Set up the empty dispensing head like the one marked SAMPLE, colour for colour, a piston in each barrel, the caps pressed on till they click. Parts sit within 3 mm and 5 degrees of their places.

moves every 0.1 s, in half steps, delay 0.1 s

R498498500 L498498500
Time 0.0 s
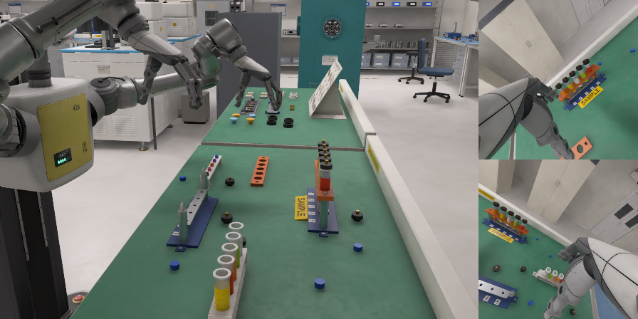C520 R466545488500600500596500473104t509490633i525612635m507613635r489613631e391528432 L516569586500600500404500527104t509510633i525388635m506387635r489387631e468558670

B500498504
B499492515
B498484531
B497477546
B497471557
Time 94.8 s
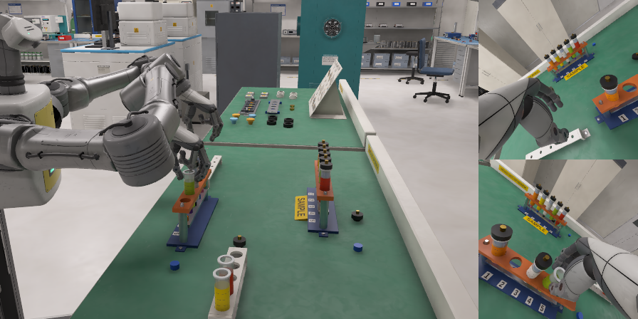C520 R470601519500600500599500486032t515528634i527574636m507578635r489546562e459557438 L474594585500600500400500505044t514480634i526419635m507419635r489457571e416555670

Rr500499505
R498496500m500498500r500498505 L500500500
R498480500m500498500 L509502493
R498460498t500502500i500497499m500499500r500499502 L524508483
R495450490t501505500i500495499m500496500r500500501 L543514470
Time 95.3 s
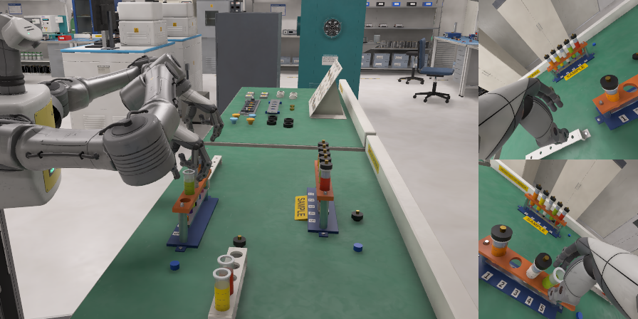C520 R470599519500600500599500486043t514521634i526580636m507581635r489544570e458556438 L475594585500600500400500505044t514480634i526419635m507419635r489457571e417555669

R494454477m500495500 L558518460
R487476449500504502500m500495500 L567522449500502498500
R482502421500506502500t500504499i500498500m500498499r500500499 L568524441
R478520402500508500500t500499500i500500501m500499500r499500500 L568524435500502498500
R475528394500508500500t500502500i499500500m500499500r500500499 L563524429500502498500
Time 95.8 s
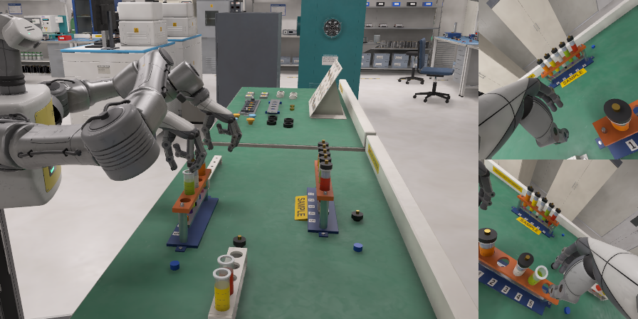C520 R468592509500600500599500484032t515527634i526575635m507575635r489543571e451551428 L491600574499600500400499506044t514480634i526419635m507419635r489457571e429560657

R473532394500508500500t500508498i499497499m500495499r500500498 L559524426500504496500
R474532396500508500500t500500501i500499500m500500501r500500501 L553524424
R474530396498508500500t499497501i501501501m500502501r500500501 L544524421
R476530396498508500500 L538526418500502498500
R476530396500508500500m500501500 L529524413
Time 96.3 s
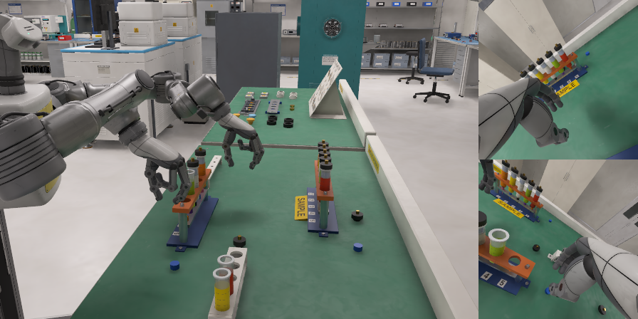C520 R463600484500600500598500478027t515530634i525573635m507573635r489543571e419547402 L505606556499600500400499508044t514480634i526419635m507419635r489457571e441565636

R476530396500508500500 L521524409500502496500
R474530396500508500500 L511524408
R476530396500508500500 L505524409498502498500
R476530396502508500500 L497524408498502498500
R475530394502508500500 L491526406500502498500
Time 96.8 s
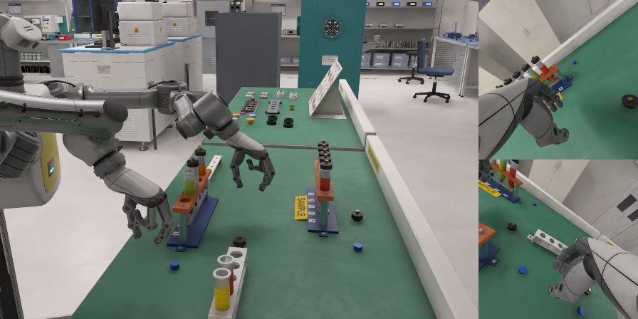C520 R456609454499600499596500471032t515527634i526575636m507575636r489543571e378527399 L511613530499600500401499510044t514480634i526419635m507419635r489457571e447570614

R475530394500508498500 L483526405500502498500
R476530396500508498500 L477524408500502498500
R476534398500508500500 L473524412
R478538404498508500500 L470526421498502498500
R483544427 L474530438498502498500
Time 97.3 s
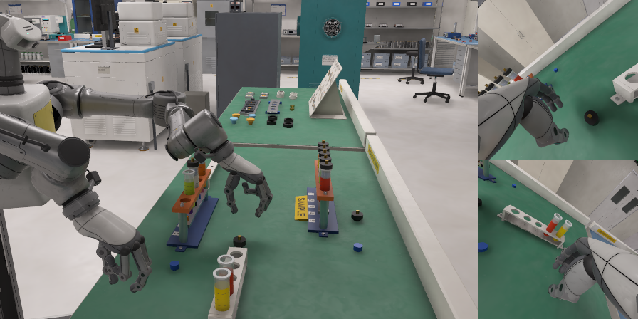C520 R450617429500600501594500465032t515527634i526575636m507575636r489543571e361516407 L508620508499600501401499512044t514480634i526419635m507419635r489457571e447574592

R488546457 L480532460500502498500
R494534482500502498500 L490522481
R498516498 L496510496
R496502504498502500500 L496502502
hold
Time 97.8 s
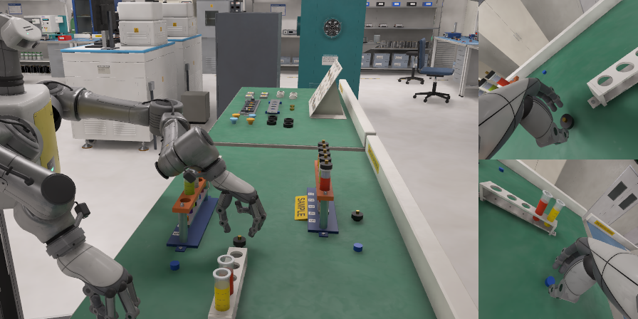C520 R447628415500600501592500462032t515527634i526575636m507575636r489543571e363518406 L503627496500600501401500513044t514480634i526419635m507419635r489457571e446578584

hold
R500498500
R500500500 L498500502
R498514500 L500512502
R498528498t500503500i500497500m500498500 L500526500498502500500m500501500
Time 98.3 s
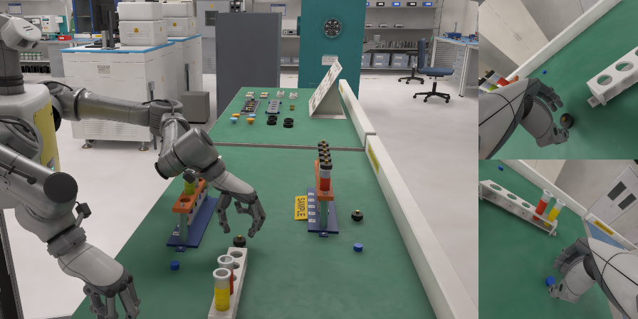C520 R447628415500600500592500461032t515527634i526575636m507575636r489543571e363518406 L503628496500600501401500513044t514480634i526419635m507419635r489457571e446579584

R500528498t501506500i500493500m500494500 L500528498t501496500i500504500m500504500
R500520500t501506500i500493500 L498522500
R498510502t501505500i500493500m500494500 L496510502i500504500m500504500
Rt501505500i500493500m500494500 Lt500497500i500504500m500504500
R498500502500500500500t501505500i500493500m500494500 Li500504500m500504500
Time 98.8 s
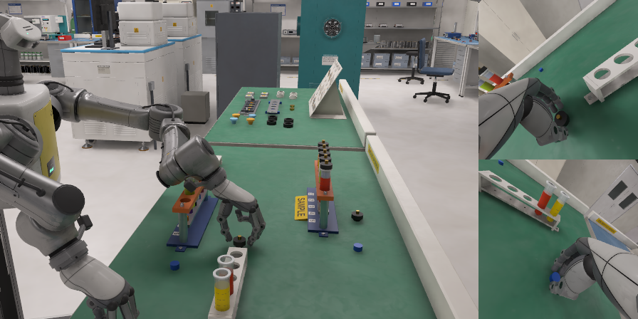C520 R447634414500600500592500461018t516533634i526567636m507569636r489543571e367522403 L503633496500600500401500514037t514476634i526423635m507423635r489457571e446582584

Rt500501499i499497499m500499499 Lt500497500i500504500m500504500
Rt501509497i498495497m500496497r500500499 Lt500497500i500504500m500504500
Rt502517494i498491496m500493496r500500497 Lt500497500i500504500m500504500
Rt502523492i498488496m499490496r500500497 Lt500497500i500504500m500501500
Rt502522493i498489496r500500497 Lt500499500i499500500
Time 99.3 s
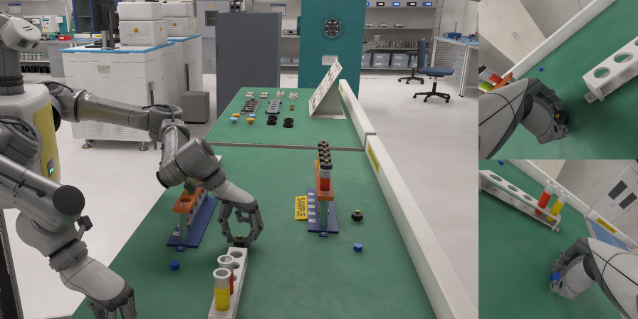C520 R447635414500600500592500461013t516535634i526563635m507565635r489543570e367522403 L504634496500600500401500514028t515473634i526429635m507429635r489457571e446583584

Rt502521493r500500497 Lt501491498i499504499m500504498r500500498
Rt502521493m500491496r500500497 Lt501483496i498507498m499508497r500500497
R498496502t502521493r500501497 L498496502t502480494i499510497m499510496r500500497
R499482506t502521493r500501497 L498478502t502480494m499510497r500500497
R502466516500498500500t502521493r500501497 L498454504t502480494i499510497m500510497r500500497
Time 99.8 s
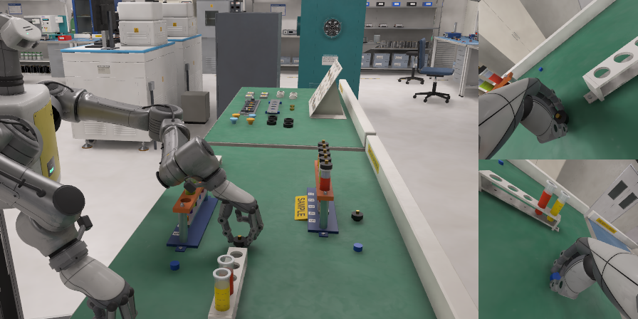C520 R447635414500600500592500461012t516536634i526563635m506565635r489544565e367522403 L504634496500600500401500514025t515471634i525430635m507430635r489457569e446583584

R506454542t502521493r500501497 L497426512t502481494r500500497
R513452569500496500500t502521493 L498410522t502481494r500499497
R517454589500492500500t502521493r500501499 L500402538500498500500t502481494r500499497
R519458595502492500500t502521493r500501499 L499404554t502481494r500499497
R520460597502492500500t502521493 L497412571500498500500t502481495r500499497
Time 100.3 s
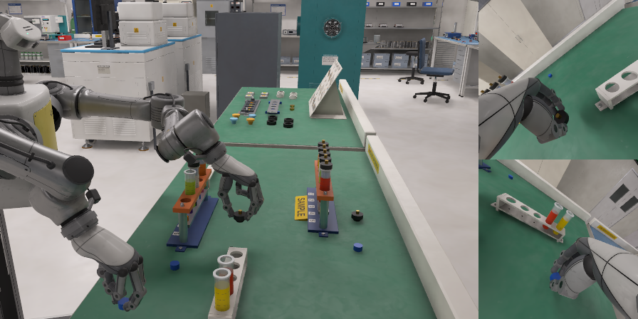C520 R450624427500600500593500464012t516536634i526563635m506565635r489546561e366520404 L504615500500600500401500513024t515470633i526430635m507430635r489456564e447573589

R520460599500492500500t502521493 L494424585t502481495
R520460599500494500500t502521493 L491440595500498502500t502481494r500499499
R520460599500494500500t502521493 L488452604500496502500t502480494r500499499
R520460599500492500500t502521493 L483464608t502480494
R520460599502492500500t502521493 L477472609502498502500t502480494
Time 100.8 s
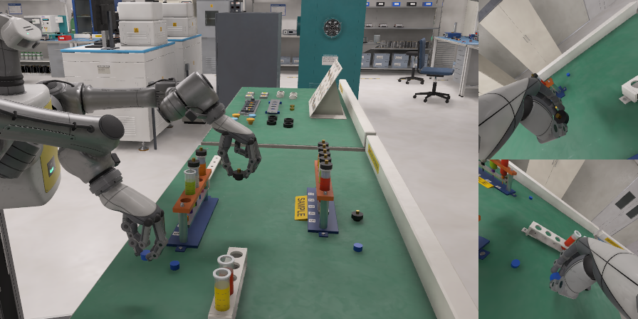C520 R456614452500600500595500470012t516536634i526563635m506565635r489546560e380528399 L503597522501600499401501511024t515470634i526430635m507430635r489454561e447566609

R520460599502492500500t502521493 L471480609502498502500t502480494
R520460599500492500500t502521493 L465484610502496502500t502480494
R520462599500492500500t502521493 L459492609t502480494
R520462599500494500500t502521493 L454496607500498502500t502480494
R520460599500494500500t502521493 L448500604500498502500t502480494
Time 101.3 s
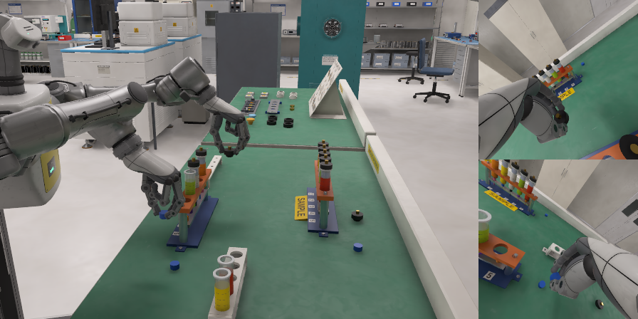C520 R462604477500600500597500477012t516536634i526563635m506565635r489546560e413547400 L495592550501600500400501509024t515470634i526430635m507430635r489454560e441567635

R520460601498492500500t502521493 L442504602500496502500t502480494
R520460601498492500500t502521493 L437504599t502480494
R520462599500492500500t502521493 L437504593t502480494
R517464595500494500500t502521493 L443506578502498504500t502480494
R517470587500494498500t502521493 L454504559t502480494
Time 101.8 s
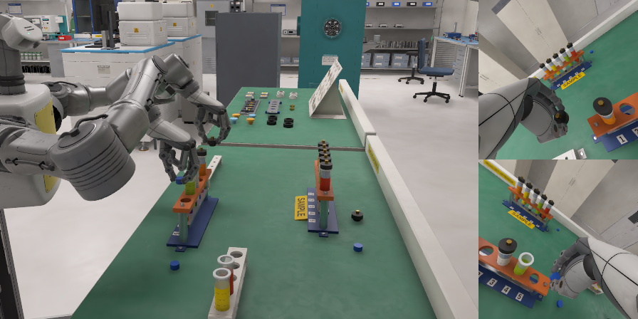C520 R468593503500600500599500483012t516536634i526563635m506565635r489546560e447555422 L481593576502600499400502507024t515470634i526430635m507430635r489454560e427571659

R513484567500494498500t502521493 L469502535500498502500t502480494
R508502543t502521493 L483502516t502480494
R502508520t502521493 Lt502480494
R500508504t502521492 Lt502480494
Rt503521492 Lt502480494
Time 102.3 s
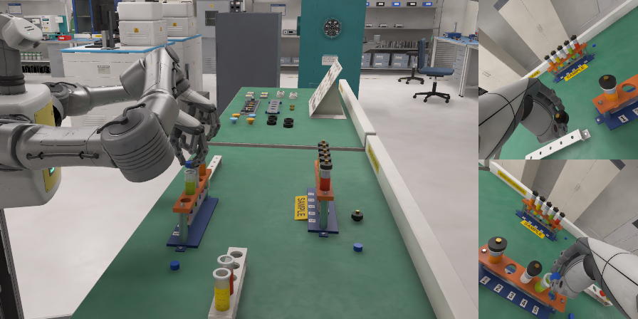C520 R471591518500600500599500486012t516536634i526563635m506565635r489546560e458555438 L474594585501600499400501506024t515470634i526430635m507430635r489454560e420572667

Rt503521493 Lt502480494
Rt502520493 Lt502480494
Rt502520493 Lt502480494
Rt502520493 Lt502480494
R496504502t502520493 Lt502480494
R496510504t502520493 Lt502480494
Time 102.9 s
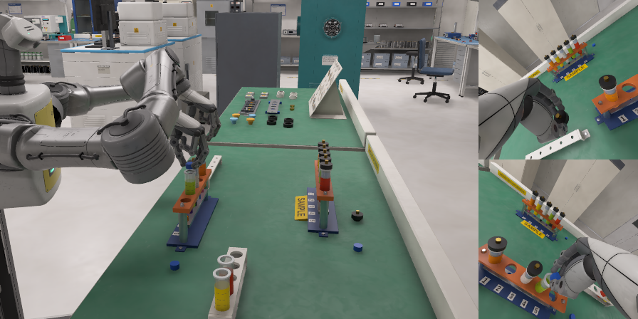C520 R471591518500600500599500487012t516536634i526563635m506565635r489546560e458555438 L474594585500600500400500505024t515470634i526430635m507430635r489454560e420571667

R498512504t502520493 Lt502480494
R498512502t501517495i498491497m500492497 Lt502480494
R498510500t500506498i499497499m500497499 Lt502480494
R498506500t500500499i500501500m500501500 Lt502480494
Rt500499500 Lt502480494
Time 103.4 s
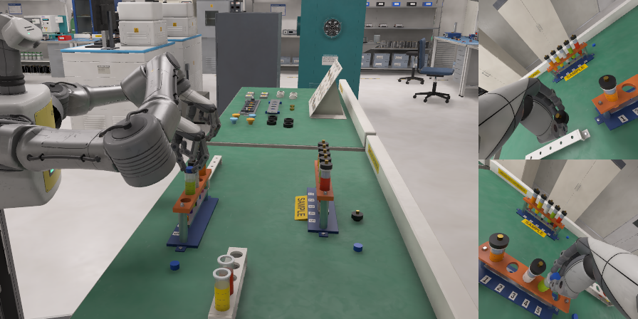C520 R471594519500600500599500487014t516535634i526564636m507565635r489546560e459557438 L475594585500600500400500505024t515470634i526430635m507430635r489454560e421571667

Ri500501500m500501500 Lt502480494
Ri500501500m500501500 Lt502480494
Rt500499500i500503500m500503500 Lt502480494
Rt499494500i500509500m500507500r500499503 Lt502480494
R496500500t499493500i500513500m500510500r500499506 Lt502480494
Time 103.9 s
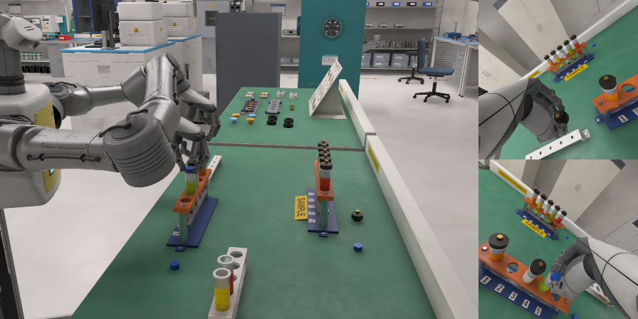C520 R471595519500600500599500487018t516533634i526566635m507568635r489546560e459557438 L474594585500600500400500505024t515470634i526430635m507430635r489454560e420571667

Rt499495500i500508500m500510500r500499506 Lt502480494
Ri500502500m500503500r500499506 Lt502480494
R498496500m500498500r500499505 Lt502480494
R498482498r500499504 L498488498t502480494
R500466496t500498500i500501500m500500501 L497478494t502480494
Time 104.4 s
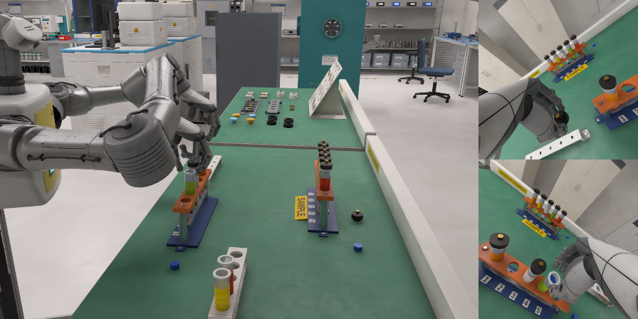C520 R471594519500600500599500487033t515526634i526575635m507576635r489544570e459557438 L474593585500600500400500505024t515470634i526430635m507430635r489454560e420571667

R504460478t499496500i500504500m500504500 L496470480t502480494
R509468453 L494472462t502480494
R517486424m500503500 L496474442500502500500t502480494
R523504405 L495478430502504500500t502480494
R524512397t500499500 L494480424t502480494
